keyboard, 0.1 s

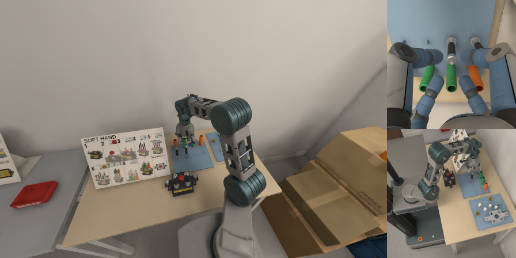R -48 595 545, -1 100 0, -84 -1 54, 41, tips 0 -30 157, 30 0 158, 0 30 158, -30 0 158. Base. Camera 747, 0 67 75, 100 0 0

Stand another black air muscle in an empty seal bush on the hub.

> f2 x1 thumb 0 2 0 index -3 0 0 middle 0 -3 0 ring 3 0 0
